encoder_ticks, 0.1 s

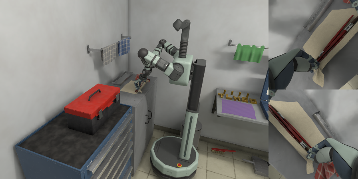R joints 117 36 48 128 56 26 -4, 430 -172 948, -15 0 -99, 99 -2 -15, 0, tips 14 34 105, 21 41 105, 5 40 106, -11 38 102. L joints 118 3 53 117 56 17 19, 433 27 949, -14 0 -99, -99 0 14, 0, tips 13 -37 105, 19 -40 105, 6 -38 106, -10 -38 103. Torso joints 797. Base. Camera -88 1589 1734, 31 -85 -44, -94 -35 2
3383,2455,2599,3510,2682,2343,2005,0,14,34,105,21,41,105,5,40,106,-11,38,102,3389,2080,2647,3375,2687,2241,2264,0,13,-37,105,19,-40,105,6,-38,106,-10,-38,103,797,0,0,2048

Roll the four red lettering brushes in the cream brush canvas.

3380,2449,2608,3437,2671,2243,1946,0,15,56,95,16,29,100,4,33,102,-10,39,102,3372,2107,2658,3309,2674,2161,2181,0,16,-61,94,16,-29,99,4,-32,101,-10,-39,102,797,0,0,2048
